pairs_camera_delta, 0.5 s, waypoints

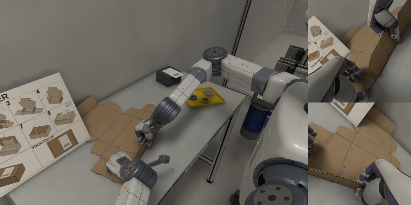R -36 175 883, 5 87 49, -81 -25 53, 0, tips 12 37 123, 20 47 122, 3 51 122, -13 54 121, -29 56 110. L -115 251 769, -18 68 72, 53 68 -51, 31, tips 16 -23 125, 21 -69 125, 4 -69 125, -13 -70 122, -27 -72 109. Base. Camera 675, 7 -82 -57

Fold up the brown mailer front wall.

R: position x=-3 y=-1 z=+5 rotation rx=+0.0 ry=+0.7 rz=+0.4 thumb thumb_x=+10 thumb_y=+38 thumb_z=-21 index index_x=+0 index_y=-12 index_z=-6 middle middle_x=+1 middle_y=-5 middle_z=-2 ring ring_x=+1 ring_y=-6 ring_z=-2 little little_x=-1 little_y=-2 little_z=-1 | L: position x=-10 y=+1 z=+6 rotation rx=+0.4 ry=-0.6 rz=+0.9 grip=-15 thumb thumb_x=-5 thumb_y=-24 thumb_z=-7 index index_x=+0 index_y=+1 index_z=+1 little little_x=+0 little_y=+0 little_z=+0 | base forward=+0 left=+0 turn_left=+0.0
